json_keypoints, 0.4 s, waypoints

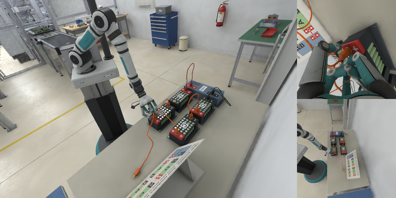R 487 339 108, 65 18 -73, -35 93 -9, 27, tips 0 -33 147, -14 5 113, 9 13 147, -8 12 147, 21 7 89. Base. Camera 1119 141 805, -74 21 -64, 36 92 -12
{"arm": {"points": [408.3, 317.0, 195.7, 495.2, 316.8, 109.6, 478.6, 360.2, 105.4], "thumb": [0.0, -33.4, 147.4], "index": [-14.0, 4.9, 113.1], "middle": [9.1, 13.1, 146.7], "ring": [-8.5, 12.0, 146.6], "little": [21.2, 7.2, 88.5]}, "base": [0.0, 0.0, 0.000]}

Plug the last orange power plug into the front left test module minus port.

{"arm": {"points": [376.4, 310.2, 233.9, 465.6, 306.2, 150.5, 454.2, 351.2, 149.1], "thumb": [0.0, -32.1, 146.9], "index": [-19.1, 6.6, 103.6], "middle": [8.5, 13.2, 146.8], "ring": [-8.3, 11.9, 146.6], "little": [20.1, 6.8, 93.5]}}
